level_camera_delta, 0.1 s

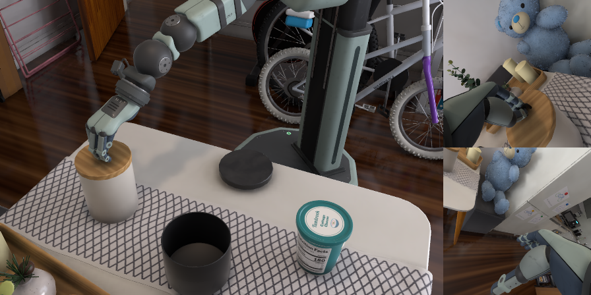R -194 416 1209, 0 100 0, -93 0 -36, 81, tips 13 -10 103, 18 89 104, 3 90 105, -11 90 102. L -229 532 629, -22 97 -10, 57 21 80, 0, tips 14 -33 104, 18 -45 106, 4 -42 105, -10 -42 102. Camera 683, 0 64 77, 100 0 0

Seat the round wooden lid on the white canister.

R500500500 L500500500500500500500t500501500i500500500m500499500r500500500
